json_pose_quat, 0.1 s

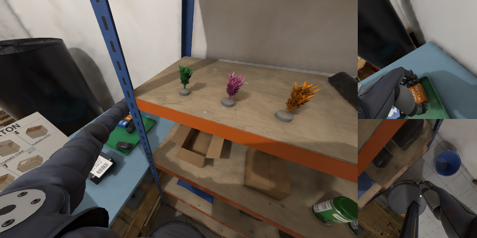R 91 -381 810, 3 88 -47, 6 -47 -88, 30, tips 56 104 74, 27 144 97, 4 153 102, -18 145 97, -40 122 85. L 670 564 812, 17 -3 -99, -12 -99 1, 59, tips 15 -10 125, 21 -84 126, 4 -83 125, -12 -84 122, -27 -87 109. Base. Head 17 43. Camera 129 24 1401, 70 22 -68, 30 -96 0
{"right": {"position": [0.091, -0.381, 0.810], "rotation": [0.515, -0.856, -0.017, -0.030], "gripper": 0.030, "thumb": [0.056, 0.104, 0.074], "index": [0.027, 0.144, 0.097], "middle": [0.004, 0.153, 0.102], "ring": [-0.018, 0.145, 0.097], "little": [-0.040, 0.122, 0.085]}, "left": {"position": [0.670, 0.564, 0.812], "rotation": [0.008, 0.995, -0.060, 0.084], "gripper": 0.059, "thumb": [0.015, -0.010, 0.125], "index": [0.021, -0.084, 0.126], "middle": [0.004, -0.083, 0.125], "ring": [-0.012, -0.084, 0.122], "little": [-0.027, -0.087, 0.109]}, "base": [0.000, 0.000, 0.000], "head": [0.300, 0.749]}

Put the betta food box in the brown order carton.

{"right": {"position": [0.090, -0.381, 0.810], "gripper": 0.029, "thumb": [0.056, 0.104, 0.075]}, "left": {"position": [0.671, 0.565, 0.804], "rotation": [0.007, 0.995, -0.060, 0.085], "middle": [0.004, -0.084, 0.125], "ring": [-0.012, -0.085, 0.122]}, "head": [0.298, 0.749]}
